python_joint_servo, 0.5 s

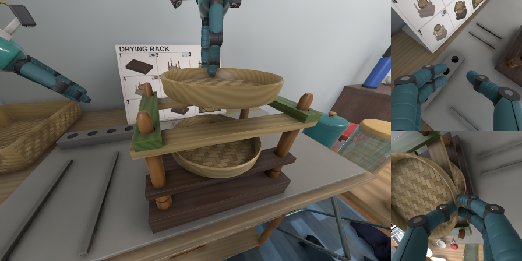R joints 90 48 -65 82 106 -102 71, 462 -132 225, -25 8 -96, 93 -26 -26, 0, tips 0 -7 145, 12 7 146, -12 7 146. L joints 71 67 -64 100 -87 47 -101, 548 154 170, 36 -52 -77, -82 -57 1, 31, tips 0 24 145, 12 -24 146, -12 -24 147. Torso joints 487. Base. Head -16 33. Camera 194 -24 264, 81 -23 -55, -27 -96 0
right.servo_j([1.568, 0.834, -1.141, 1.430, 1.855, -1.772, 1.235])
right.gripper.move(0.000)
right.move_thumb(0.000, -0.007, 0.145)
right.move_index(0.012, 0.007, 0.146)
right.move_middle(-0.012, 0.007, 0.146)
left.servo_j([1.239, 1.166, -1.114, 1.737, -1.511, 0.822, -1.756])
left.gripper.move(0.031)
left.move_thumb(0.000, 0.024, 0.145)
left.move_index(0.012, -0.024, 0.146)
left.move_middle(-0.012, -0.024, 0.147)
torso.move(0.487)
base.move(0.000, 0.000, 0.000)
head.move(-0.272, 0.579)

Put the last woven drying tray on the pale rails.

right.servo_j([1.515, 0.825, -1.154, 1.454, 1.823, -1.727, 1.238])
right.move_thumb(0.000, 0.018, 0.129)
right.move_index(0.012, -0.015, 0.135)
right.move_middle(-0.012, -0.013, 0.136)
left.servo_j([1.239, 1.165, -1.114, 1.737, -1.511, 0.822, -1.756])
left.move_index(0.012, -0.023, 0.146)
left.move_middle(-0.012, -0.023, 0.146)
